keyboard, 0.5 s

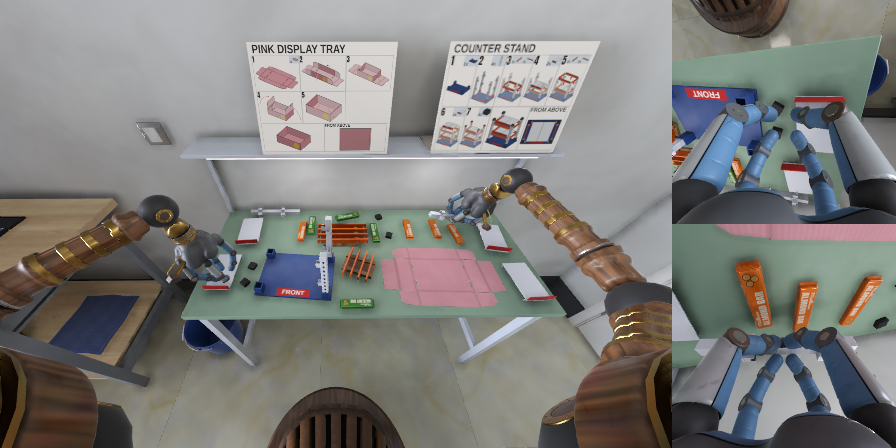R 513 671 701, -21 90 38, -65 -42 64, 20, tips 0 -20 176, 18 -5 175, -3 20 176, -20 4 176. L -382 654 408, 20 98 0, -75 15 -64, 33, tips 0 27 179, 27 0 179, 0 -26 179, -28 0 179. Base. Head 0 46. Camera 765, 0 72 70, 100 0 0

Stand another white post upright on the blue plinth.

R> a114 r31 s78 k7 q3 j12 x15 L> d126 r57 w18 i2 e6 l8
